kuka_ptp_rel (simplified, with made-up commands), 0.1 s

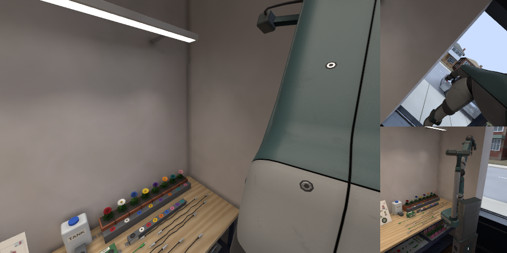R joints 67 -18 49 83 2, 184 -254 968, 21 -43 -88, 31 -82 48, 72, tips 15 -12 123, 15 106 124, 6 44 74. Torso joints 775. Base. Head -27 16. Camera 23 131 955, 86 -44 -27, -46 -89 0

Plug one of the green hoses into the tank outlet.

PTP_REL {A1 0.49, A2 -0.07, A3 -0.01, A4 0.05, A5 -0.13}
GRIP(71.7)
SET_base({forward 24.6, left -0.3, turn_left -1.55})
